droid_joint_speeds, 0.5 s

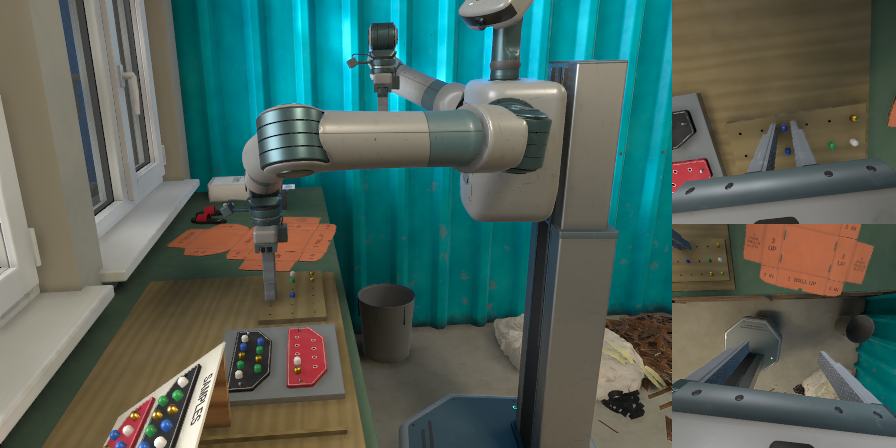R joints 111 57 -67 142 -50 104 -88, 324 -262 336, 0 0 -100, 0 -100 0, 128. L joints 97 32 -115 107 89 -68 83, 572 153 38, 0 0 -100, 17 -99 0, 24. Torso joints 635. Base. Camera 300 1240 537, 10 -95 -29, -99 -10 -3

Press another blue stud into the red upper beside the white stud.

[0.00, 0.00, 0.00, 0.00, 0.00, 0.00, 0.00, 0.00, 0.00, 0.01, 0.00, 0.00, 0.00, 0.00, 0.00, 0.81, 0.000, 0.000, 0.000, 0.000]
